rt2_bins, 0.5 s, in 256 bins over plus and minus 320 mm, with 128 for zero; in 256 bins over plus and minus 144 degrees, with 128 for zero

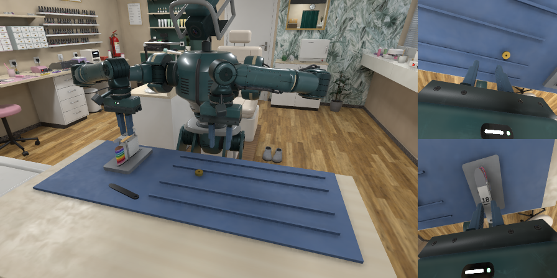R 434 -163 119, 0 0 -100, -1 -100 0, 17. L 458 170 128, 0 0 -100, -1 -100 0, 37. Base. Camera 1073 310 442, -87 -25 -43, -27 96 0

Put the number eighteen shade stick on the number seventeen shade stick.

0 128 128 120 128 128 128 255 128 128 128 128 128 128 169 128 128 128
